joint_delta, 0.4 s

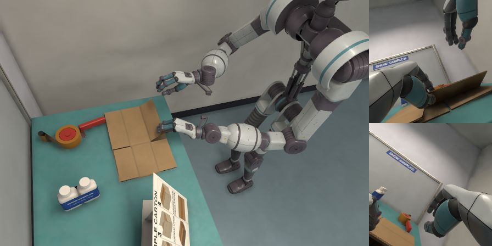R joints 14 37 -35 125 -47 -49 71, 638 -161 180, 83 -4 -56, 56 2 83, 26, tips 22 35 153, 30 82 155, 6 81 155. L joints 8 4 -20 100 -21 -5 35, 685 -21 53, 76 -37 -53, -56 2 -83, 3, tips 22 -47 154, 30 -71 155, 6 -70 155. Torso joints 564. Base. Camera 974 701 1137, -30 -53 -79, -93 36 11

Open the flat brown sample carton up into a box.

R500499499500500500499499t500500500i500500500m500500500 L532543460552550366517497t501486496i500509497m500506498
